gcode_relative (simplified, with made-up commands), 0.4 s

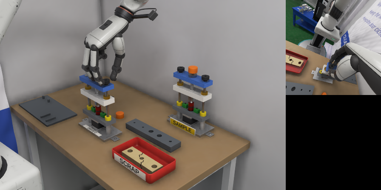R 547 42 221, 0 1 -100, -95 31 0, 26, tips 21 44 176, 34 92 178, 9 91 178, -14 59 83, -31 58 75. Base. Camera -166 -754 651, 67 61 -42, 66 -75 -1

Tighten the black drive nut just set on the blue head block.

G91 G1 X-1.0 Y2.3 Z-0.5 A0.1 B0.2 C45.7 S27.7
M100 (index) -1.0 -1.1 0.0
M100 (ring) -0.9 -0.9 7.0
M100 (little) 0.9 -0.6 3.5
